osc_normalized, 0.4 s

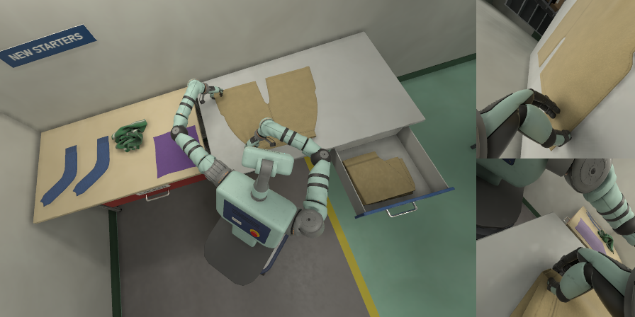R 373 198 810, 2 -2 -100, -73 68 -3, 4, tips 14 36 99, 17 52 103, 3 55 103. L 563 585 813, 9 11 -99, -84 54 -2, 33, tips 13 -18 105, 17 -64 105, 4 -64 105. Base. Camera -22 -154 1986, 24 31 -92, 54 -83 -14

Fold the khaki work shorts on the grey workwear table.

[0.012, -0.015, -0.016, 0.000, 0.000, 0.000, 0.89, -0.010, -0.065, 0.036, 0.002, 0.024, 0.022, 0.000, 0.002, 0.008, 0.012, -0.015, 0.000, 0.000, 0.000, 0.000, 0.42, -0.005, 0.009, 0.006, 0.006, 0.015, 0.004, 0.000, 0.037, 0.004, 0.000, 0.000, 0.000]
